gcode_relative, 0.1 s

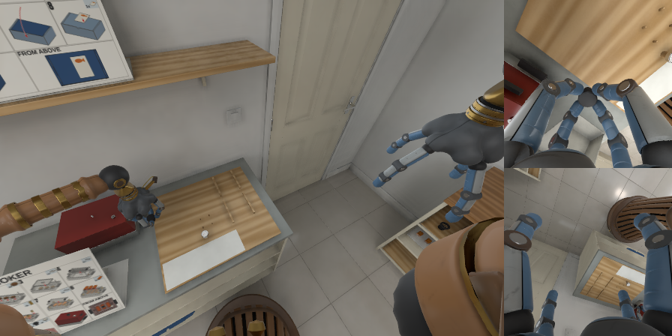R 355 -480 529, 0 0 -100, 0 100 0, 195, tips 0 -110 179, 109 0 179, 0 109 179, -109 0 179. L 541 388 151, 0 -1 -100, 26 -97 1, 29, tips 0 24 179, 24 0 179, 0 -25 179, -24 0 179. Base. Camera 112 -10 906, 66 -8 -75, -12 -99 0

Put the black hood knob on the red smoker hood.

T1 G91 G1 X0.0 Y0.4 Z0.1
T2 G91 G1 X3.3 Y23.2 Z6.1 A0.1 B0.0 C3.4 S14.5
